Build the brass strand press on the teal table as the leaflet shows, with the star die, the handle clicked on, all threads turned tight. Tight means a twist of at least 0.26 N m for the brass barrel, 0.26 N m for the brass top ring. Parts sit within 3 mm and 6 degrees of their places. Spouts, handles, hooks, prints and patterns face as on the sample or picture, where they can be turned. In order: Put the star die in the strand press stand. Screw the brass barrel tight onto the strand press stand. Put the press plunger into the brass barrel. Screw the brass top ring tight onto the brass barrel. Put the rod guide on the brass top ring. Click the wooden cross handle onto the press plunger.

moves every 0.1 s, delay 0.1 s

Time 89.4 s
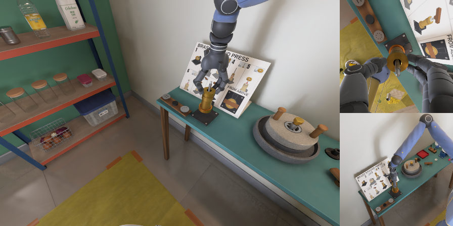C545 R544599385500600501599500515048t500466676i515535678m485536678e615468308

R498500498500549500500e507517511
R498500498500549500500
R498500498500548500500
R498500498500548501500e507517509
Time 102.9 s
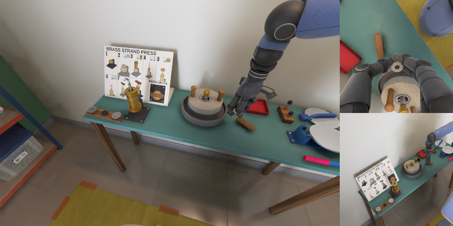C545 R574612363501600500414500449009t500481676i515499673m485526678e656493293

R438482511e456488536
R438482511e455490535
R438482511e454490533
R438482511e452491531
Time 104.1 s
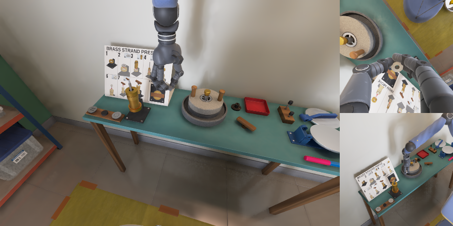C545 R494587378501600499414500449009t500481676i515499673m485526678e591472323

R439483512t500510496m500483494e442500511
R440483511e441501508
R443484509e442502505
R449487508
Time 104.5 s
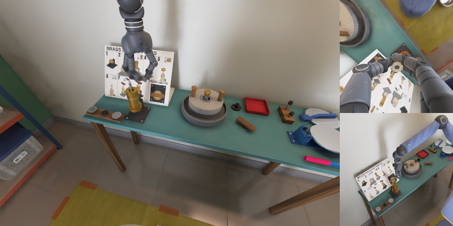C545 R468579383501600499414500449009t500481676i515499673m485526678e565470326

R466498505
R483508502
R496509501501500501500
R500504499
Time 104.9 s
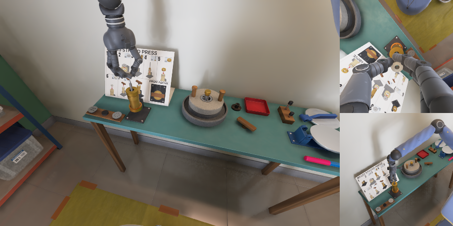C545 R455579386501600499414500449009t500481676i515499673m485526678e549471327

hold
hold
hold
hold
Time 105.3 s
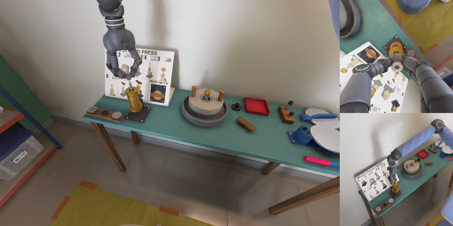C545 R454579386500600500414500449009t500481676i515499673m485526678e549472328

R502501499
R504501499
hold
hold
hold
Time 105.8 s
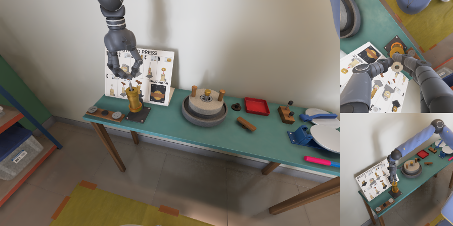C545 R455580386500600500414500449009t500481676i515499673m485526678e550472328

R502501495
R505501493
R506501493
R505501493
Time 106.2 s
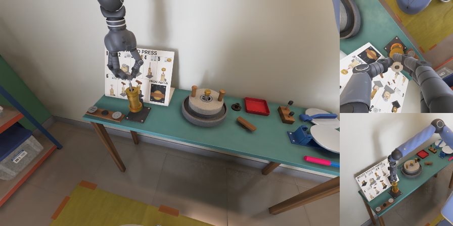C545 R456580385500600500414500449009t500481676i515499673m485526678e552471328

hold
hold
hold
hold
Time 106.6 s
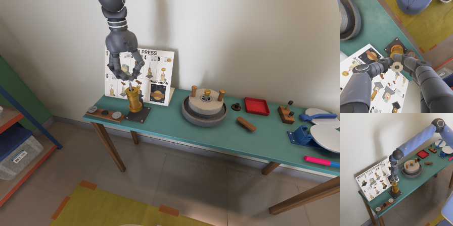C545 R457580384500600500414500449009t500481676i515499673m485526678e553471328

hold
R500500498
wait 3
R500505499t500509497m500482494
R499510499
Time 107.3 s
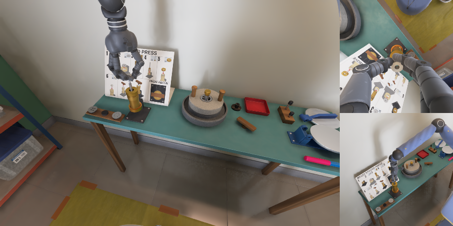C545 R457580384500600500414500449009t500481676i515499673m485526678e553471328

R500513499
R501513499
R501514499
R501515499
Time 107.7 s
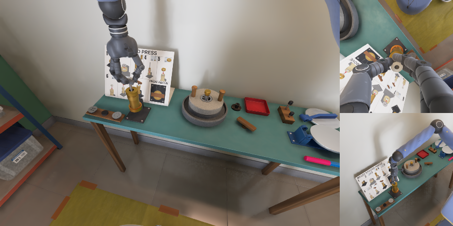C545 R456585384500600500414500449009t500481676i515499673m485525678e553474330

R500518498e497511507
R500520498
R500517499
R501511499
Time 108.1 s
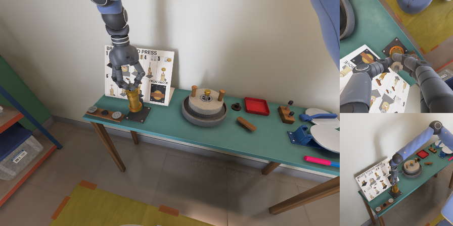C545 R456593384500600500414500449009t500480676i515499673m485525678e552477332

hold
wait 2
Rt500505498m500491497
Rt500501500m500499500
Rt500498500i500502500m500501500
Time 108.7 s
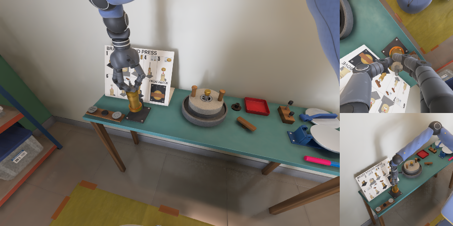C545 R456595384500600500414500449009t500480676i515499673m485525678e553479333

Rt500497500i500503500m500503500
Rt500496500i500505501m500504500
Rt500492500i500515502m500508500
Rt500489500i500524503m500512500
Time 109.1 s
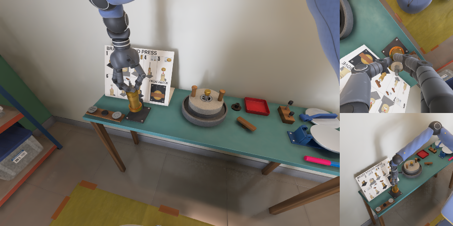C545 R456595384500600500414500449014t500478676i515501673m485527678e553479333

Rt500492500i500522503m500512500
Rt500497500i500515503m500511501
Rt500501501i500508502m500501501
Rt500501500m500494500
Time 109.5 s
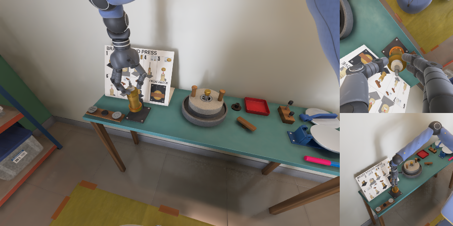C545 R456595384500600500414500449042t500468676i515525677m485539678e553479333

Rt500501500m500490500
Rm500491500
hold
hold
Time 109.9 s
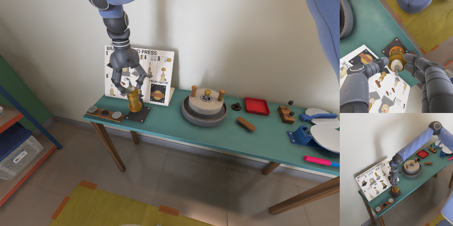C545 R456595384500600500414500449039t500469677i515528678m485532678e553479333

Rm500497500
R501500499m500496499
R501499499
R500494501m500495499
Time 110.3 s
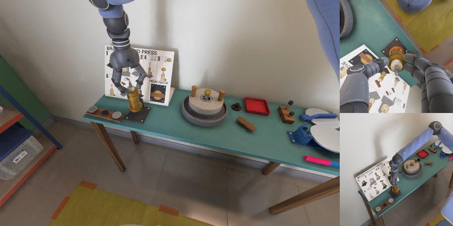C545 R456595384500600500414500449038t500469677i515528678m485531679e553479333

R498487504
R497487504t500508500i500492500m500500499
R497492503t500512500i500488500m500502500
R499497502t500512500i500488500
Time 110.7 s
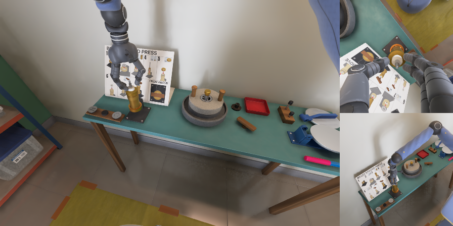C545 R455590386500600500414500449031t500473677i515525678m485528677e551477332

R500500500t500501499i500499499m500498500
Rt500504498i500497498m500491499
Rt500504500i500497500m500494500
Rt500503501i500497501m500489501
